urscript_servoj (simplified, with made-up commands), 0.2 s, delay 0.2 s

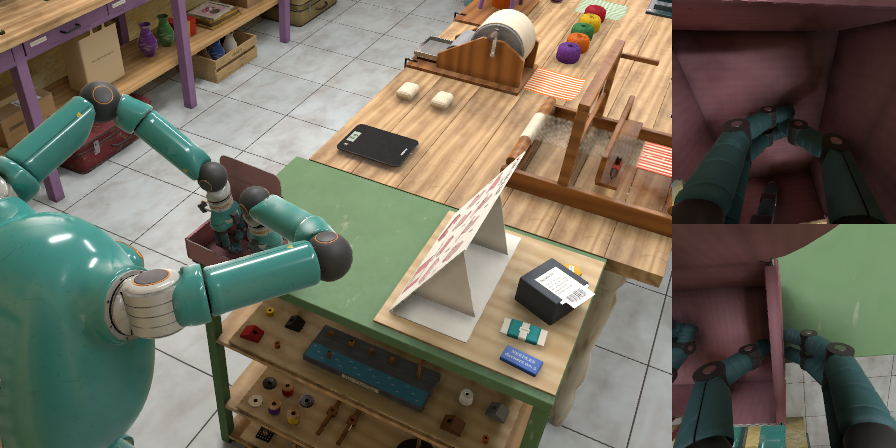R joints 94 60 -81 113 -103 75 -16, 479 -145 884, 21 1 -98, 5 -100 0, 11, tips 0 -22 143, 12 6 145, -12 6 145. L joints 124 31 -116 92 -74 45 77, 494 -15 866, 13 -11 -98, 99 -1 14, 0, tips 0 0 141, 12 3 143, -12 0 144. Torso joints 453. Base. Camera -493 -967 2057, 65 42 -63, 56 -83 2
right: servoj([1.6491, 1.0515, -1.4167, 1.9800, -1.8046, 1.3063, -0.2846])
right: rq_move(233)
right: set_thumb([0.000, -0.022, 0.143])
right: set_index([0.012, 0.006, 0.145])
right: set_middle([-0.012, 0.006, 0.145])
left: servoj([2.1599, 0.5474, -2.0320, 1.6129, -1.2874, 0.7784, 1.3364])
left: rq_move(255)
left: set_thumb([0.000, 0.000, 0.141])
left: set_index([0.012, 0.003, 0.143])
left: set_middle([-0.012, 0.000, 0.144])
set_torso([0.453])
set_base([0.000, 0.000, 0.0000])

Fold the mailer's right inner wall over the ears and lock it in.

right: servoj([1.6541, 1.0457, -1.4150, 1.9775, -1.8019, 1.3103, -0.2820])
right: rq_move(255)
right: set_thumb([0.000, -0.014, 0.142])
right: set_index([0.012, 0.004, 0.143])
right: set_middle([-0.012, 0.004, 0.143])
left: servoj([2.1426, 0.5407, -2.0378, 1.6099, -1.2873, 0.7714, 1.3350])
left: set_thumb([0.000, -0.021, 0.127])
left: set_index([0.012, 0.017, 0.134])
left: set_middle([-0.012, 0.016, 0.134])
